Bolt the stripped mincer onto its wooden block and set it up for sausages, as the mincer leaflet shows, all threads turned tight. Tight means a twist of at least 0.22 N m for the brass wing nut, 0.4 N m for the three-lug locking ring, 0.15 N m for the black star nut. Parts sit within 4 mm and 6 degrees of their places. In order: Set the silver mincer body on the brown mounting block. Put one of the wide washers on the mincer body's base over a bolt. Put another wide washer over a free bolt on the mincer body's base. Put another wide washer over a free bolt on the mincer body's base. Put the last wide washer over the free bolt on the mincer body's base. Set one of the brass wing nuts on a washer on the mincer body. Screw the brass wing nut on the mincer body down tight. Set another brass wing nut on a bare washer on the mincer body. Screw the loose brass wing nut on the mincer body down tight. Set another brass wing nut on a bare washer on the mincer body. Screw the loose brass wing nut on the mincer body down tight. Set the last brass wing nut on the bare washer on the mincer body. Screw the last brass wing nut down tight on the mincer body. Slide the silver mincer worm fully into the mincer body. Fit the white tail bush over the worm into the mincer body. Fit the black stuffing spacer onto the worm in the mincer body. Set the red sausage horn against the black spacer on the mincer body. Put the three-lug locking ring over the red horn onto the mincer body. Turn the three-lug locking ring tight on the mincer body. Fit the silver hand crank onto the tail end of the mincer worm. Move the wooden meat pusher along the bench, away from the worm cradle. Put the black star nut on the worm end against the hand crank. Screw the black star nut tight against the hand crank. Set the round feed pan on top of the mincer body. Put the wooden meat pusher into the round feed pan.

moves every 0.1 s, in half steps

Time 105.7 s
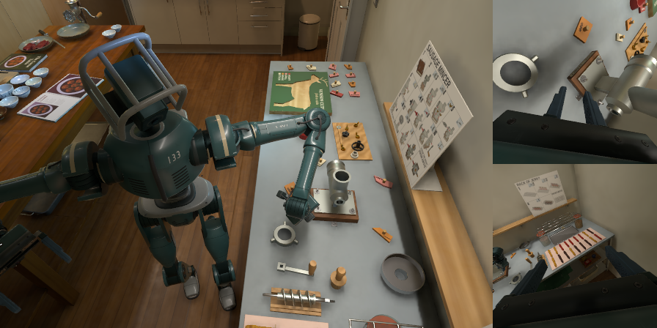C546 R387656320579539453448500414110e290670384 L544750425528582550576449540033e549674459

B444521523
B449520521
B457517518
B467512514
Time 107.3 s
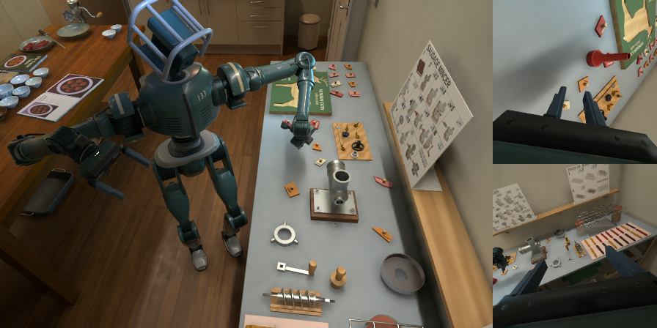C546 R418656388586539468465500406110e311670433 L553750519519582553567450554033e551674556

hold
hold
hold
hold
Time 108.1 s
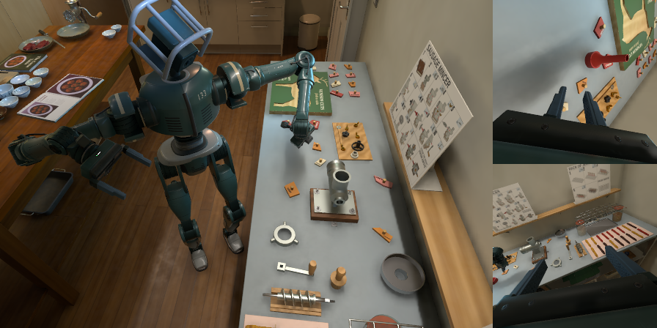C546 R418656387586539468465500406110e312670434 L553750519519582554567449554034e551674558

L497498504496480489500
L495496505493468481500
L495494507491460476500
L493492509490454472500
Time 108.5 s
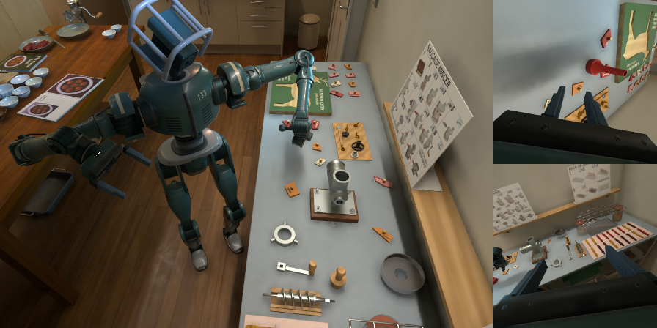C546 R418656387586539468465500406110e312670434 L552749521517582554543444571037e551673559

L493492509490452472500
L493494509490452472500
L495494507490452472500
L493494507490452472500
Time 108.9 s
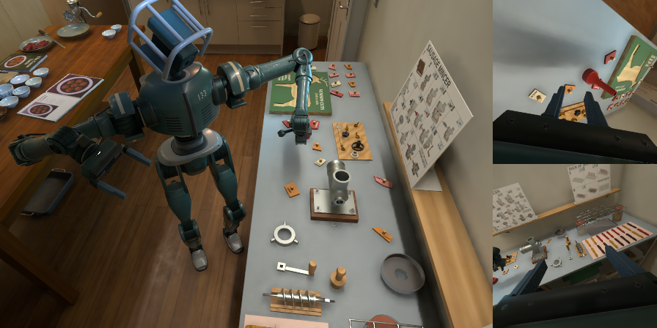C546 R418656387586539468465500406110e312670434 L550747522515583554503445584037e549672561

L493494507490452472500
L493494509490452472500
L493492509490452472500
L493494509490452472500
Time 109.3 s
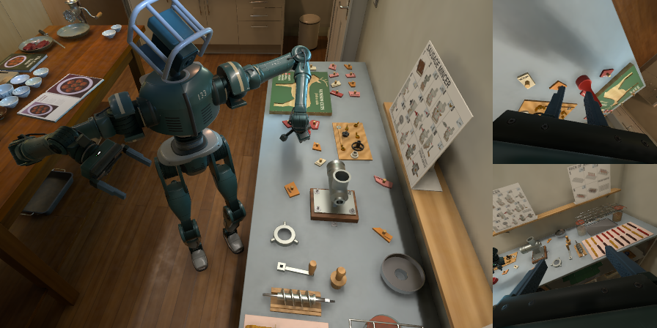C546 R418656387586539468465500406110e312670434 L549746524513584552463455581037e548671564

L495494507490450470500
L495494507490452472500e492502515
L493492507490452472500
L495494507490452472500
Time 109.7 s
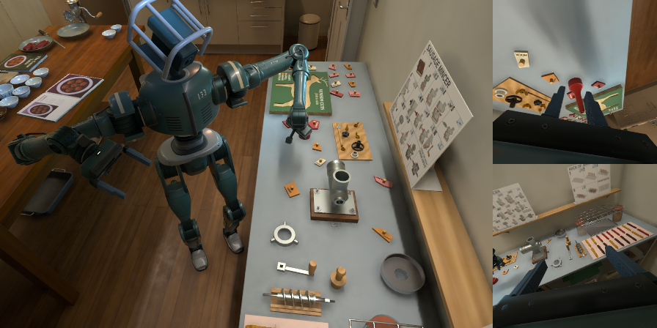C546 R419656387586539468465500406110e312669435 L548744526513585551428472564037e546670567

L497496510490452470500
L503496509491454468500
L510496512491456466500
L518500513491458464500
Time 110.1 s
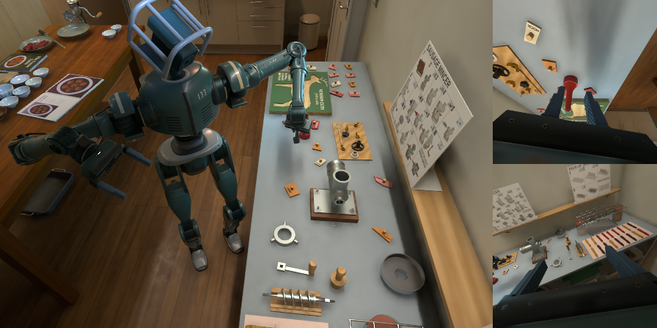C546 R418656387586539468465500406110e311670435 L549743528516585549407496537037e544669570

L522502513491458464500
L526504516493458463500
L530504517494460461500
L532504517492460460500e495502505
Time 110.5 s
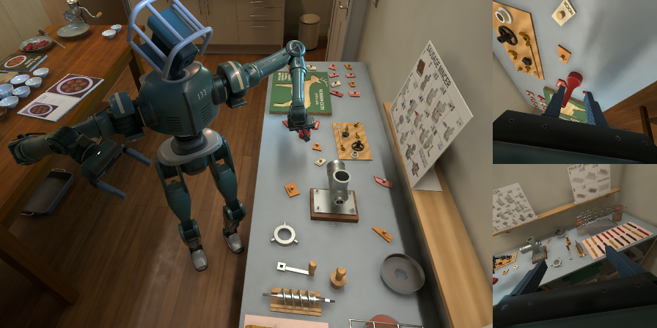C546 R418656387586539468465500406110e311670435 L555744531524583551403524507037e542668572

L532502517492460460500e495506505
L530502517492460460500
L530502519494460461500
L530502519494460461500
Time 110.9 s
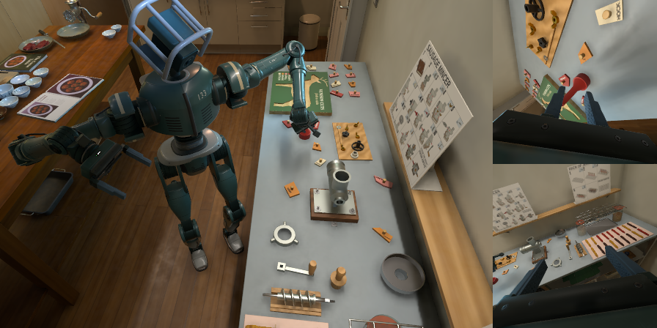C546 R418656387586539468465500406110e312670434 L561745535532577555416550477037e542669572

L528502516494460461500
L528502516494460461500
L530502517492460460500
L530502519492460460500
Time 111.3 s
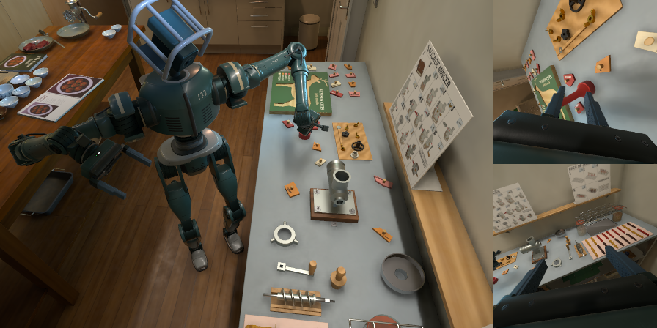C546 R419656387586539468465500406110e312670434 L567745539536571561445569453037e543669571

L528502518494460461500
L528504518494460461500
L529504521492462460500
L533508525490462460500
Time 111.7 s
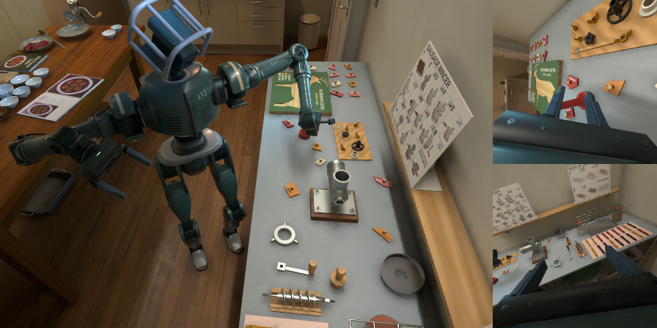C546 R419656387586539468465500406110e312670434 L574746543536564568483576438037e545670569

L536512530488462460500e499508504
L543516535486462459500
L547518537484462461500
L548522542484464461500
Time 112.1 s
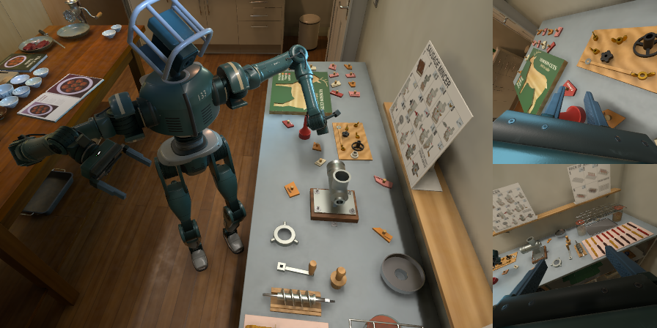C546 R418656387586539468465500406110e312670434 L583750550535561571523568430037e545672569

L550524544482464459500
L550524542482466459500
L550522542482464459500
L550522542482464461500
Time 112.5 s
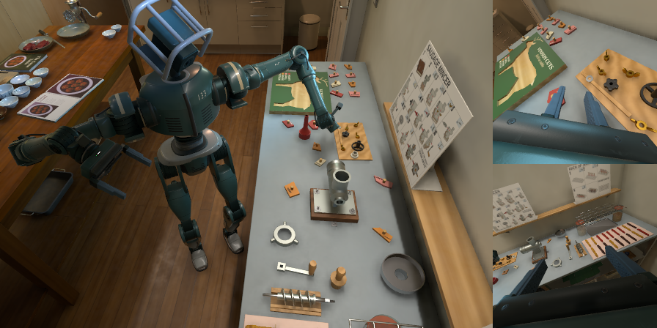C546 R418656387586539468465500406110e312670434 L594755560533560573559547434037e545672568

L550524542482464461500
L550524544484464459500
L550524542484466459500
L545520537483468463500
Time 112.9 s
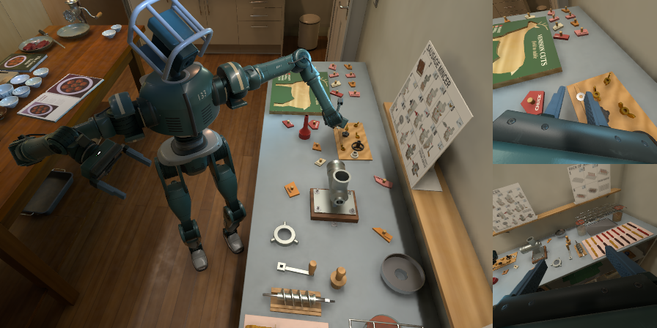C546 R418656387586539468465500406110e312670434 L605760569532560574584518449037e548674564

L540518532487472468500
L531514525489480476500
L522508517492486485500
L511504510495492491500
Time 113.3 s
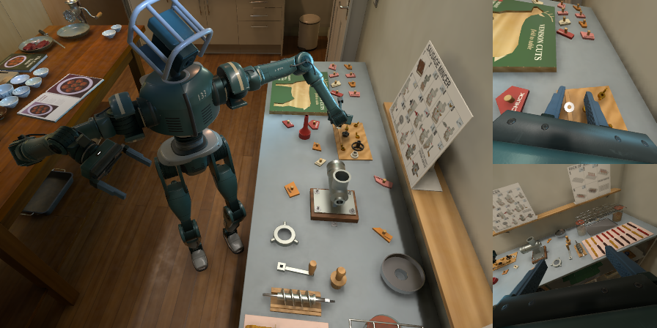C546 R418656387586539468465500406110e312670434 L611763574530560574592501462037e550675561

hold
hold
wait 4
L500500498
hold
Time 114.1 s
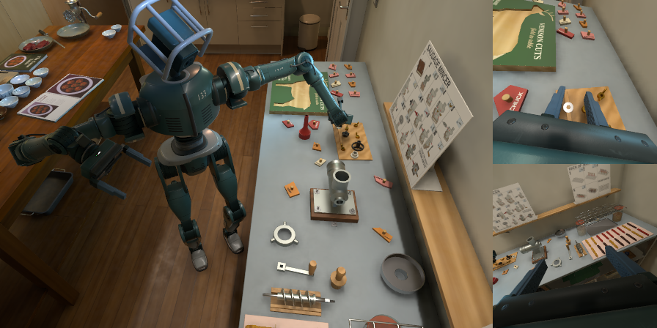C546 R418656387586539468465500406110e312670434 L611763574531560574592500462037e550675561

hold
hold
L498516498
L496532497
L496544497
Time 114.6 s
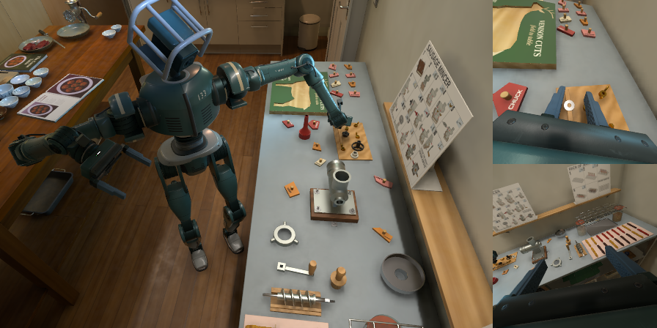C546 R418656387586539468465500406110e312670434 L610766573531560574592500462037e551676558

L496548497
L497542495
L496534497
L498520498
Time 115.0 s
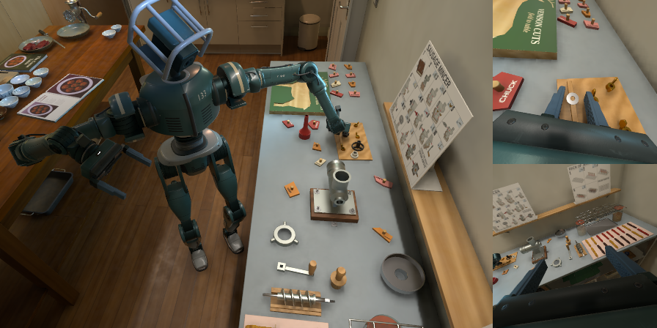C546 R418656387586539468465500406110e312670434 L610775573531560574592500462037e554680551

hold
hold
L500498500500500500482
hold
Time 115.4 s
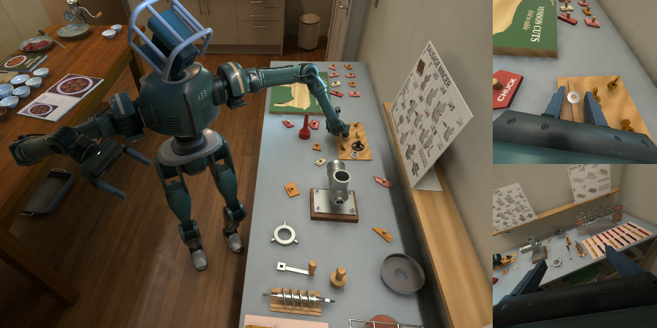C546 R418656387586539468465500406110e312670434 L609776573531560574592500462035e554681550

L500500500
hold
hold
hold
L500500500500500500495
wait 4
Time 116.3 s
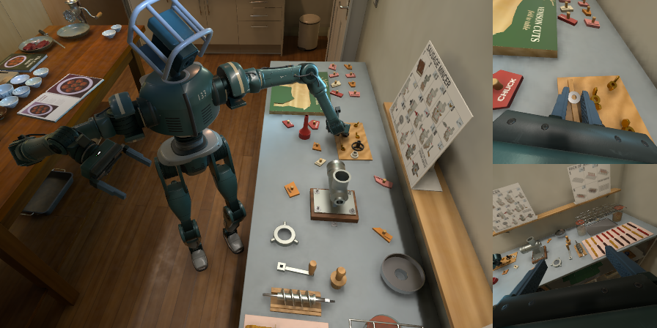C546 R418656387586539468465500406110e312670434 L609776573531560574592500462023e554681550

L498478498500502500500
L497452493500506502500
L493426477497520504500
L488412458497536506500e455452582
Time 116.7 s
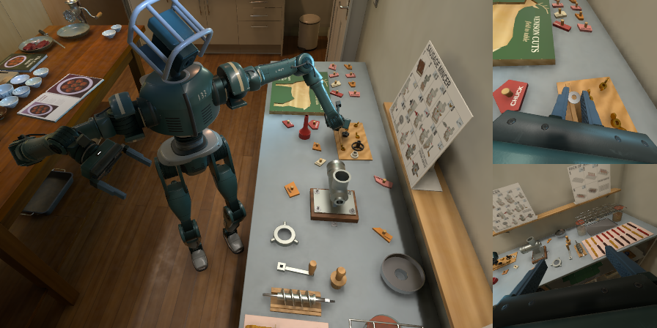C546 R419656387586539468465500406110e312670434 L608764569537562569588501452023e550676560

L484408441497548506500e447452583
L482412433497554508500e444456575
L480414428497558508500
L481414426497558508500
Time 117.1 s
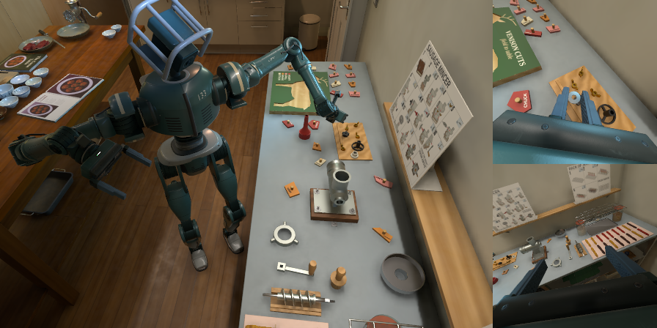C546 R419656387586539468465500406110e312670434 L604746555557566549563503422023e539666576

L479414426497558510500
L477414424497558510500
L475416423497558510500
L473416423497558510500
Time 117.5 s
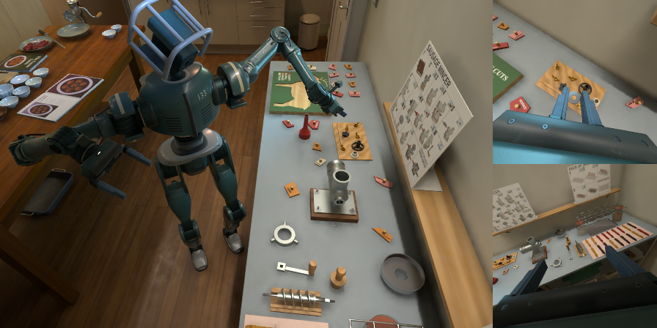C546 R418656387586539468465500406110e312670434 L599727539567571521525504403023e527658585

L473416425495558509500
L473416425495558509500e454478524
L473420423495558507500e463484519
L475426423495560507500e472486512
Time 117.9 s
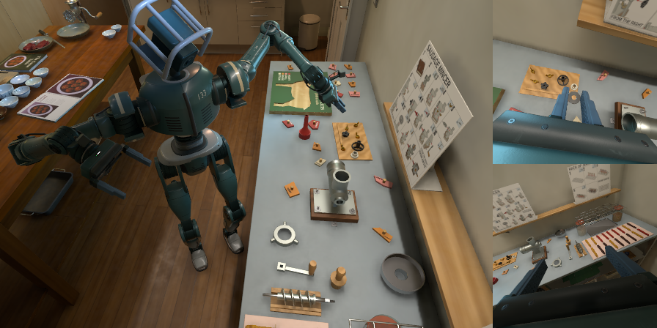C546 R418656387586539468465500406110e312670434 L593710523565575490483501401023e518653590

L479438426493560505500
L484448429493558503500
L488460431492558501500
L492468434492560499500
